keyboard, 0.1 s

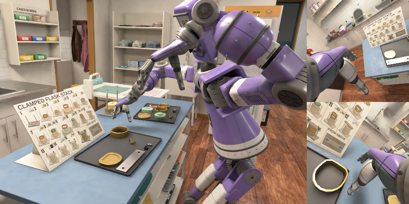R -167 455 1200, 0 100 0, -91 0 42, 96, tips 15 -8 124, 23 103 125, 6 102 125, -10 40 66. L 30 129 623, 0 100 0, 100 0 -1, 96, tips 15 12 123, 21 -106 124, 4 -106 125, -13 -107 122. Base. Camera 536, 1 28 96, 100 -4 0

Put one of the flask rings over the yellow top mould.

R> d1 f5 s18 x1
